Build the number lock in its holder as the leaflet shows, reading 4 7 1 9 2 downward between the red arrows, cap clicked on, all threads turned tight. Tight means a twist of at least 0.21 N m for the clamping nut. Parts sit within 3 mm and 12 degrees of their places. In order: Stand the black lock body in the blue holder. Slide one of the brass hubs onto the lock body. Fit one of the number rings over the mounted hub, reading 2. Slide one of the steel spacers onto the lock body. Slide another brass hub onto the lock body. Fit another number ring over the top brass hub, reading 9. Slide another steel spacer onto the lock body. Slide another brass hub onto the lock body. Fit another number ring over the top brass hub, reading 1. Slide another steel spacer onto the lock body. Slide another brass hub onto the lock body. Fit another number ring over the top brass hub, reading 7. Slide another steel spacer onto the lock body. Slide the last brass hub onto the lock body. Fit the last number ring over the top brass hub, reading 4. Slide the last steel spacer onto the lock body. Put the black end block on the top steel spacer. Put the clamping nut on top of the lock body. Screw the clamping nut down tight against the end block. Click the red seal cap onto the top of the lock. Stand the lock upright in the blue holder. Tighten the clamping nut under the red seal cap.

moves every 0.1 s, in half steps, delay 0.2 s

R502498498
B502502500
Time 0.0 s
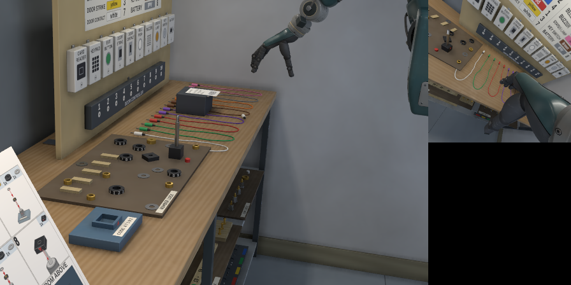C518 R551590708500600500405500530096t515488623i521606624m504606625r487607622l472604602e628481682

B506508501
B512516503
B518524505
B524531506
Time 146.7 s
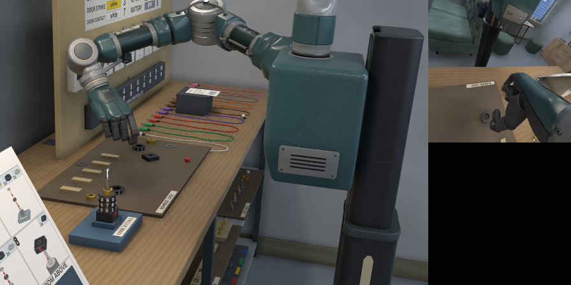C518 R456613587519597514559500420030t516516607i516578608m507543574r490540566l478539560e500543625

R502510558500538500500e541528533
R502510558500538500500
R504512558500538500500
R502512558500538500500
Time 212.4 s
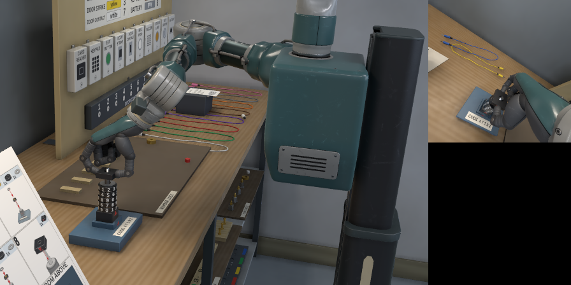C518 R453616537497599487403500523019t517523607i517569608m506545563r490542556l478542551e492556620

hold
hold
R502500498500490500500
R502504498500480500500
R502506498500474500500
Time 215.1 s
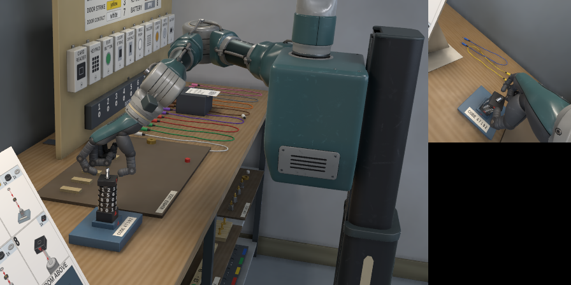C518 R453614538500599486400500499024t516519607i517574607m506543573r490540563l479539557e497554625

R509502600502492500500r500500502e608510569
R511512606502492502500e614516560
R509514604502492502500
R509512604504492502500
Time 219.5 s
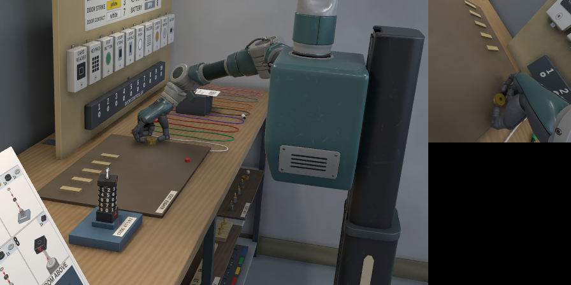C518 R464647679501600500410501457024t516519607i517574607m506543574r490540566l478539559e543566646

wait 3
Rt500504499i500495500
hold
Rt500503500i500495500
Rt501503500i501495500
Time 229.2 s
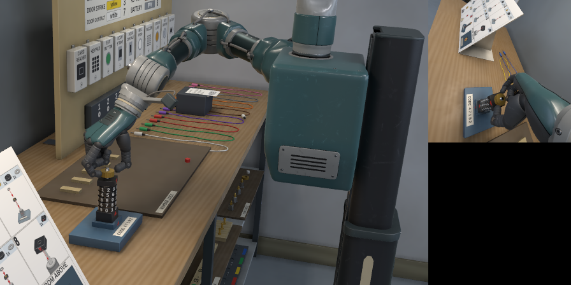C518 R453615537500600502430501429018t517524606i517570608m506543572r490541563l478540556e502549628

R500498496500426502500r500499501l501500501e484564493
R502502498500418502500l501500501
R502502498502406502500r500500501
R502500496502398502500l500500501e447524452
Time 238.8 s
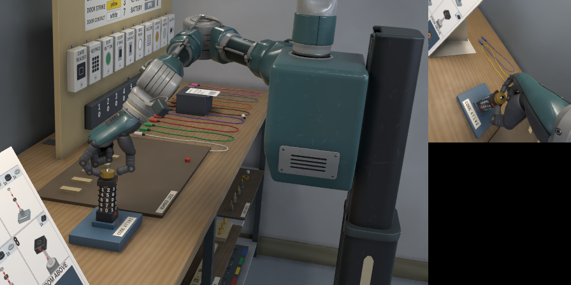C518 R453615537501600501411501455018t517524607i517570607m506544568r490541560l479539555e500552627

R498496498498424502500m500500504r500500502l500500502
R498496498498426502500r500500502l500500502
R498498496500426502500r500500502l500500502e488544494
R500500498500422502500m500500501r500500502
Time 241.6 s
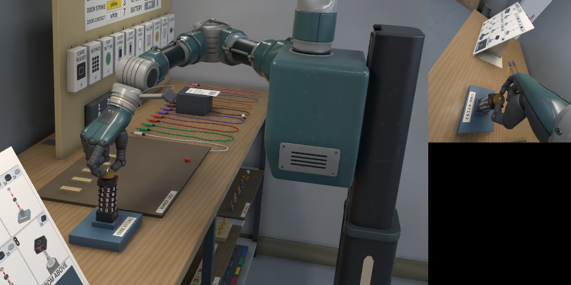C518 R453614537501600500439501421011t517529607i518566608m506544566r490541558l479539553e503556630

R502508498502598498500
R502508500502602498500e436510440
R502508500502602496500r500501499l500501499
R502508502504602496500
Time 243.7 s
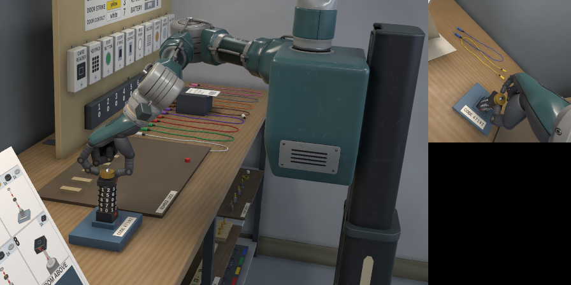C518 R453615538501600500400501497018t518524607i517570607m506545563r490543556l478542551e490554618

R500496496498406504500m500499507r500499505l500499504e545486535
R498496498498414504500m500500506r500499503l501499506
R496494498498420504500r500498503
R498498498498424502500r500498503l501499504
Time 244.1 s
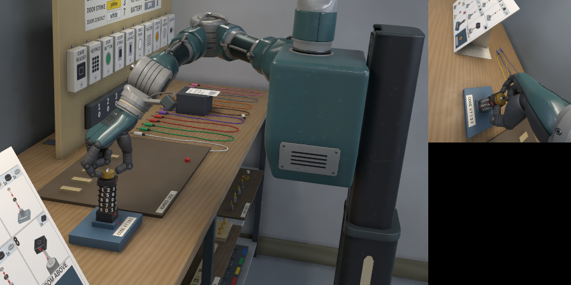C518 R453615537500600501430501429018t517524607i517570607m506543572r490541561l478540556e502550629

R498498498500426502500m500500501r500499503l500500502e492534496
R500498496500426502500m500500501e486560494
R502500496500418502500r500501501
R502500498500406502500r500501501
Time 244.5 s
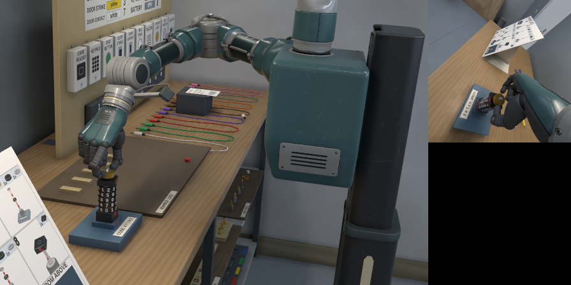C518 R453615537500600501470501405018t517524607i517570607m506543574r490539564l479539559e502553629

R502500496502400502500r500501501
R502500496502400502500e444520442
R502500496500426502500
R502500498500464500500
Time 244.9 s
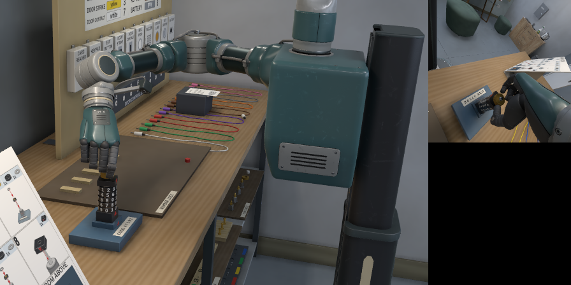C518 R454615537500600500536500407018t517524607i517570607m506544574r490540566l478539560e494562622

hold
hold
R500500498502506500500t500501499i500499500
R500500496502512500500t500507500i500494501
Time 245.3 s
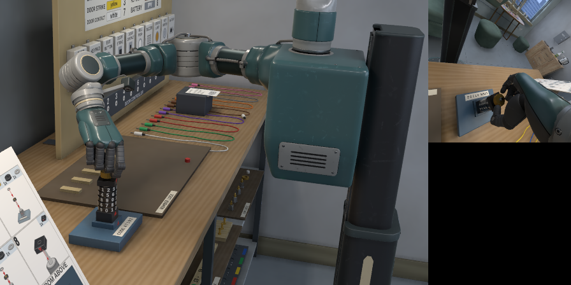C518 R454615537500600499558499418018t517524607i517570607m506544574r490540566l478539560e489564617

R500500498500526500500t501509500i501492501e513490516
R502500498500542500500t501506498i501495498m500500499r500500499l501500499
R502500500500568500500t501513494i502489493m500500497r500500497l501500497
R502500498500588500500t503522488i504481487
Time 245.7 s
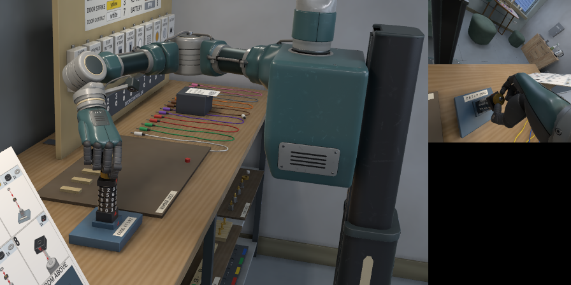C518 R453615537500600500546500411012t517528607i518566609m506544574r490540566l478539560e490563618

R502498498498594498500t504523488m500500497r500500497l501500497
R502498498498590498500t504524487i505478487m500500497r500500497
R502498496498584498500m500500497l500500498
R504498496498580500500t503524487m500500497r500500497l500500498
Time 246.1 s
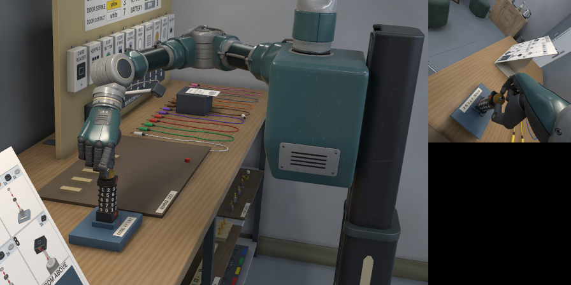C518 R453615537500600501487501401011t517529607i517566607m506544570r490540562l479539556e499560627

R504500496498578500500m500500497l500500498
R504502496500580498500m500500497r500501497l500501498
R502502496500584498500
R502504496502590498500m500500497l500501498
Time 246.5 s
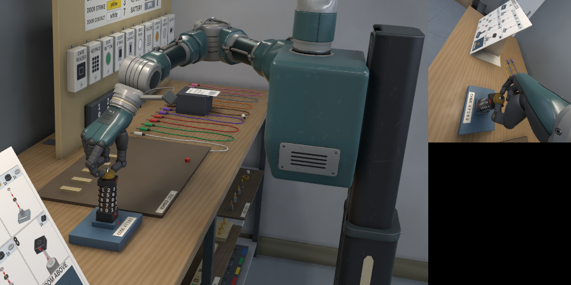C518 R453615537500600500435500424011t517529607i517566608m506544566r490540559l479539554e503555630

R502506498502596498500m500501498r499501499
R502506498502600498500
R502506498502604498500
R500506500502604498500t503524486m500501499r500501499l500501499
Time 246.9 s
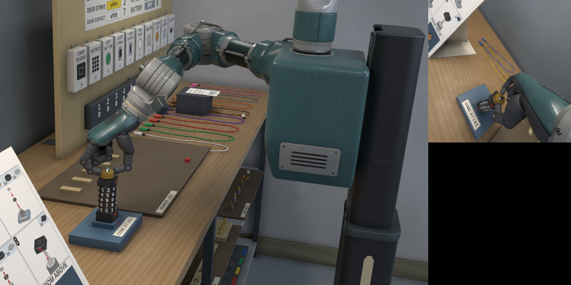C518 R453614538501600500402501480011t517529607i517566608m506544563r490541557l478541552e497557625

R500508500504602498500
R502506500504574498500
R502506500504536498500
hold
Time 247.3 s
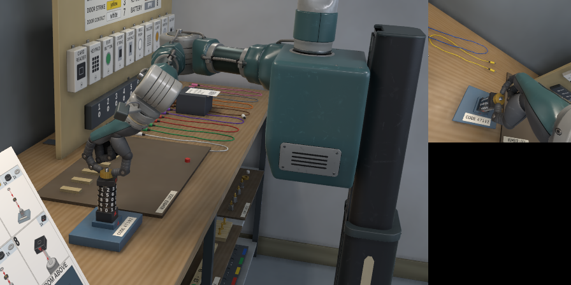C518 R453614537500600499413501549012t517529607i517566607m506545562r490542556l478542551e484561610

hold
hold
Re496464498
Rt502517492i503485493r500501500
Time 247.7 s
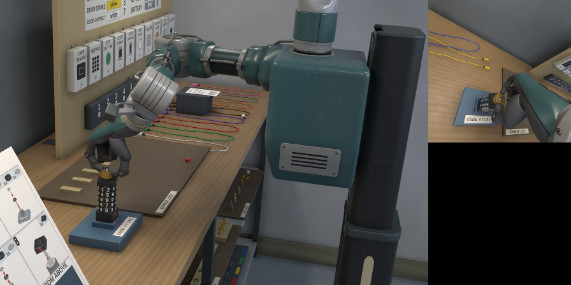C518 R453614538500600499417501556012t517529607i517566607m506545562r490542556l478542551e481562606

R500506500502496500500t501504499i501496499r500501500e502470504
R502506500500488500500t500499500i500501500r500499500e506480510
R502506500500472498500t500498500r500499500
R502504498502452500500t499498500i499503500
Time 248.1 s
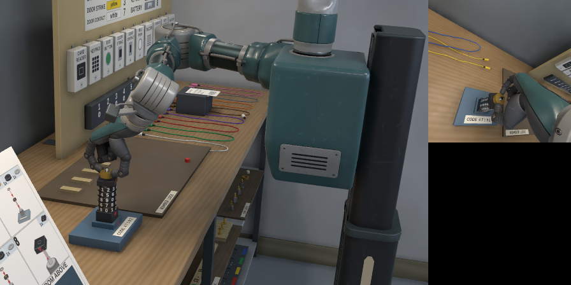C518 R453614538500600500415500553013t517527607i518566607m506545562r490543556l478542551e482555606

R502502498502426500500t499497500i499503500e544490561
R502496498500406502500
R502496498498398502500i500501500m500499503r500499502l500499501e573490582
R502496496498398504500m500498507r500499506l500499503
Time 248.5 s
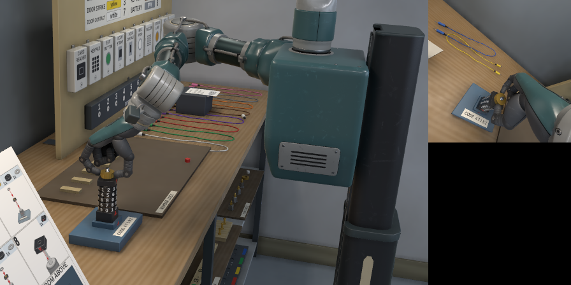C518 R453615537501600500401501517018t517525607i517569607m506545562r490542556l478542551e486554613

R500494496498402504500m500498507
R498496496498406504500m500500506r500499503l501499506
R498496496498414504500r500500502
R498494496498424504500m500500502r500500502
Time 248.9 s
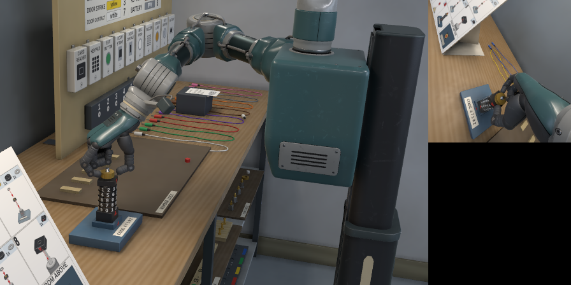C518 R454615537501600501414501448018t517524607i517570607m506543569r490541561l478541554e499552627

R498494498500428504500m500500502r500500502l500500502
R496498498500428502500m500500502r500500502
R498500496500426502500m500500502r500500502e488552496
R500500496500418502500r500500502l500499501
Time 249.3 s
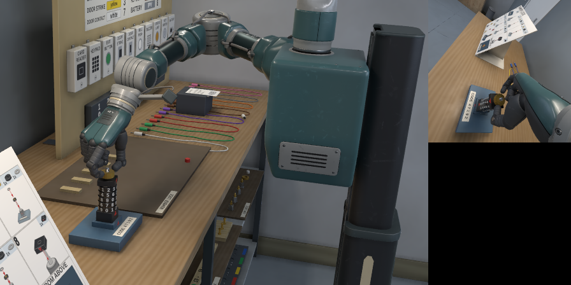C518 R453615537500600501461501408018t516524607i517570607m506544573r490540564l478540559e502551629

R504500498502408502500
R502498496502400502500
R504500496502398502500
R504500496500420502500l501500500e455508453
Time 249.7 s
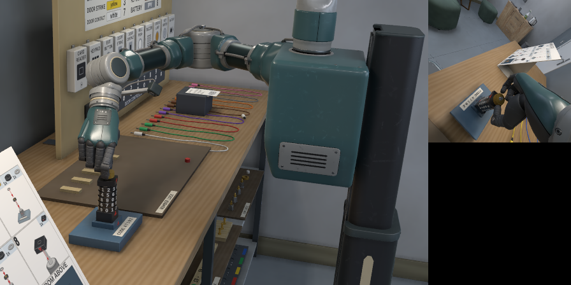C518 R454615537500600500524501403018t516524607i517570607m506544574r490540566l478539560e495561623

R502500498500458500500
hold
hold
hold
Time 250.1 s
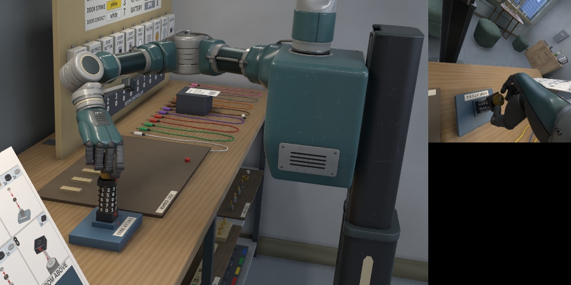C518 R454615537500600499557499418018t516524607i517570607m506544574r490540566l479539560e489562617

hold
R502500498502504500500t501503499i500498500
R502500498502510500500t501509500i501492501
R502500498500524500500t500506499i500498499
R500500498500542500500t501508497i502492496m500500498r500500498l500501498
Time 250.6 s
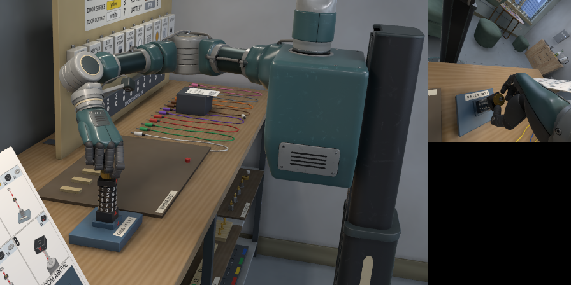C518 R454615537500600500556500417017t517524607i517569607m506544574r490540566l479539560e489562617

R502500498500568500500t502517492i503485491m500500497r500500497l500500497
R502498498498588500500t503522488i504480488m500500497r500500497e550480550
R502498498498594498500i503480489m500500497r500500497l501500497
R502498496498592498500t504524487i504478488m500500497r500500497
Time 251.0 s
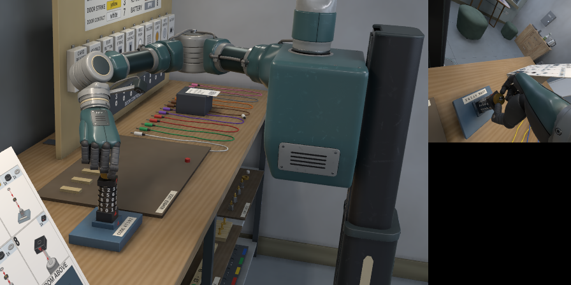C518 R453615537500600501530501404012t517528606i518566607m506544572r490540564l479539558e494562622

R502500496498586498500m500500497r500500497l501501498
R504500496498580500500m500500497r500500497l500500498
R504502496500578498500m500500497l500500498e510514508
R504502496500582498500m500500497r500501497l500500498e498542502
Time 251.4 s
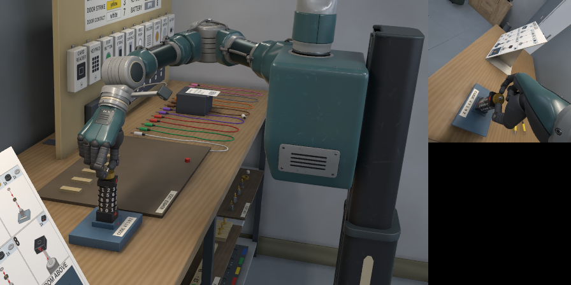C518 R453615537500600501465501406011t516529607i519567608m506544568r490540561l479540555e502555629

R502504498500588498500
R502506498502592498500m500501498l500501499
R502506496502598498500m500501498r499501499l500501499
R502506496502602498500e436510440
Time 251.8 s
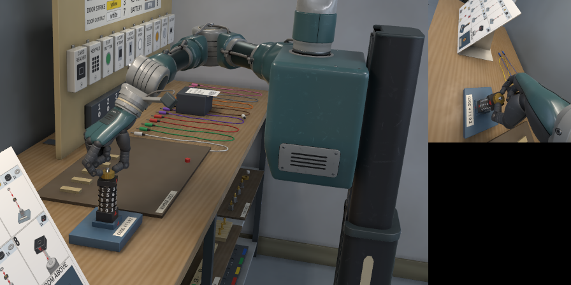C518 R453614538501600500414501449011t517529607i517567608m506544565r491541557l479540552e500559627

R502508498502604498500
R500508500504604498500r500502499l500501499
R500508500504600498500e435486414
R502508500504570498500e456470439
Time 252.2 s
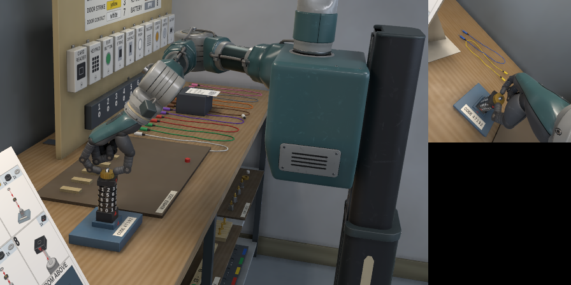C518 R453614538501600499400501509011t517529607i517566607m506545563r490542557l479541551e490561618

R502508500502532498500e479480471
R502508500502508498500
hold
Rt502521489i504481491
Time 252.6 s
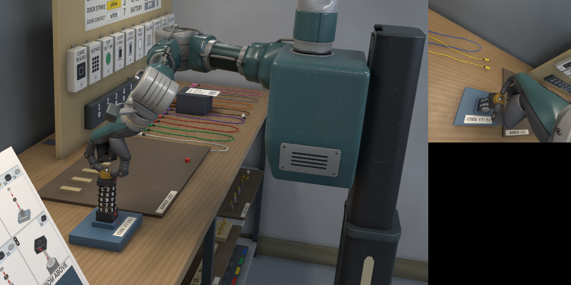C518 R453614537500600499417501555012t518529607i517566607m506545563r490543556l478542551e481558606

R500508500502498500500t501509496i502491497
R502508498500492500500t500499500i498500500e504488504
R502508498500478498500t501498501i495501500e511482516
R502504498502462500500t501498500i498503500e519484529
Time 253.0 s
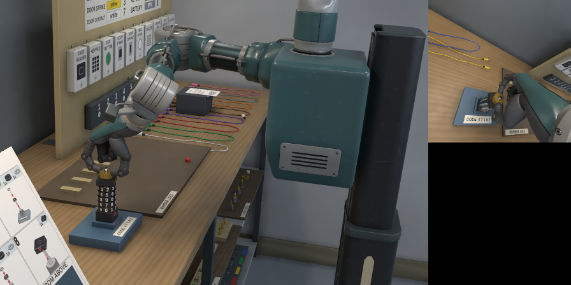C518 R453614538500600500417500555011t517529606i523566607m506545563r490543556l478542551e481557606

R502502498502436500500t500497501i499503500
R502498498500414502500t500498500i499502500
R502498498498400502500i499501500e571492582
R502496496498398502500t500499499m500499504r500498504l500499503
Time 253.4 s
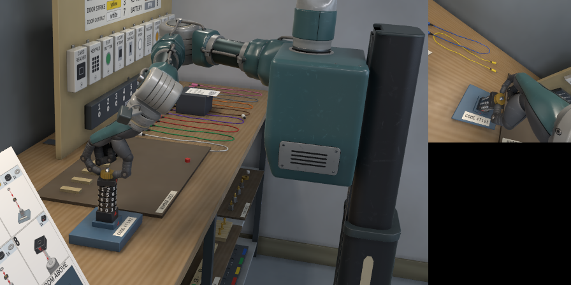C518 R453615537501600500405501531016t517526607i518569607m506545563r490543556l478542551e485554611

R500494494498400502500m500498507r500499503
R498494496498404504500m500499507e553486544
R500496498498412504500r500500502l501498503
R498494498498420504500m500501503l501499503
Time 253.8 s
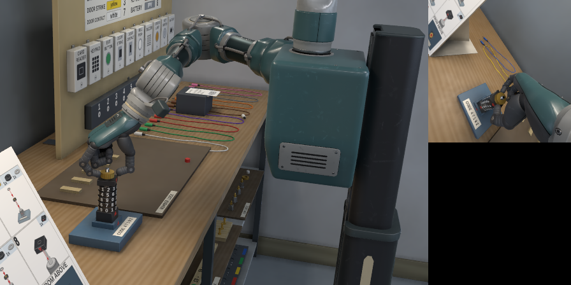C518 R453615537501600501408502462017t517524606i517570607m506543567r490542559l478541553e498553626

R498496496498424504500m500500503r500497504
R496496496498426502500r500498504l500500502
R498498496500426502500m500500502e490550498
R500498498500422502500r500500502l500500502
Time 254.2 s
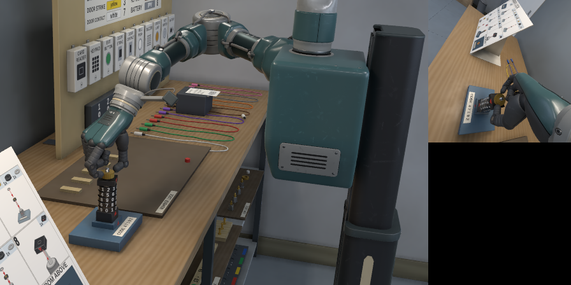C518 R453615537500600501446501416017t517524606i517570607m506543572r490541561l479540556e503550629

R504502498502412502500r500500502
R502500496502402502500l500500502
R502500494500398502500
R502500496500410502500
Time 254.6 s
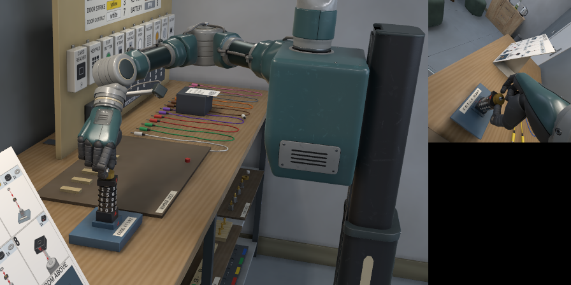C518 R454615537500600501500501400017t517524606i517570607m506543574r490540565l478539558e498559626

R504500498500446500500l501500500
R504500498502480500500
hold
hold
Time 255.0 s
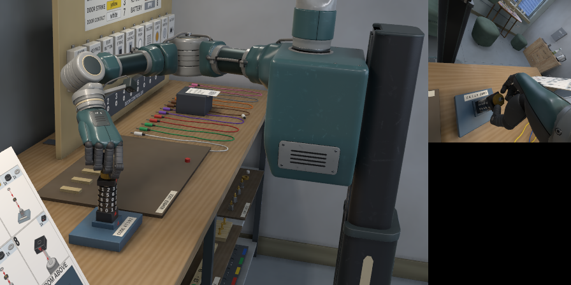C518 R454615537500600499556499417017t517524606i517570607m506543574r490540566l478539559e489564617

R500500498500504500500t500504500i500497500e500490502
R500500498500510500500t500509500i501491500e506492508
R500498500500526500500t500503500i500498500r500501500
R502498498500544500500t500509496i501493496m500500498r500501498l500500498
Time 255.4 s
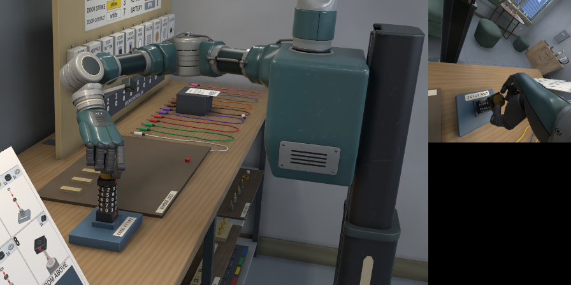C518 R454615537500600499557500418016t517525606i517569607m506543574r490540566l479539559e489563617

R502500498500568500500t502517491i503485490m500500497r500500497
R500498498500588498500t503522489i504480488m500500497r500500497l500500497
R502498498498594498500m500500497r500500497e547470544
R502498498498590498500t503524488i504478488m500500497r500500497l501501498
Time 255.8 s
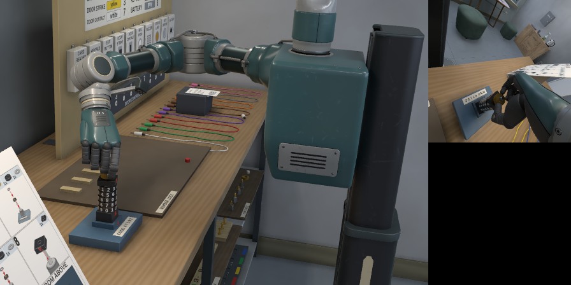C518 R454615537500600500521500402012t517528606i517566607m506543572r490540564l479539557e497561625

R504498496498584498500t503524487i503478487m500500497r500500497l501501498
R504500496500580498500m500500497r500500497l500501498
R504500496500578498500m500500497l500500498e510518508
R504502496500582498500m500500497r500501497l500500498
